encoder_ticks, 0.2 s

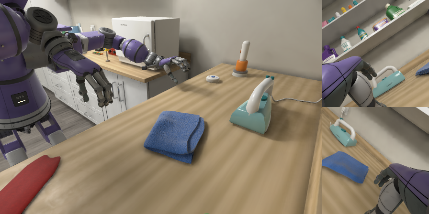R joints 140 13 -87 112 64 -86 87, 479 100 150, 14 3 -99, 96 24 14, 70, tips 14 4 124, 21 89 126, 4 89 125, -12 90 121. L joints 118 114 -108 97 42 31 43, 438 561 84, 80 -7 -59, -59 5 -81, 70, tips 15 -4 124, 21 -89 125, 4 -89 126, -13 -90 122. Torso joints 359. Camera 907 -120 371, -57 66 -49, 76 65 -1
3636,2196,1055,3318,2775,1064,3034,70,14,4,124,21,89,126,4,89,125,-12,90,121,3387,3350,819,3156,2523,2401,2536,70,15,-4,124,21,-89,125,4,-89,126,-13,-90,122,359

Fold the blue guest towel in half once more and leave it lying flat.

done
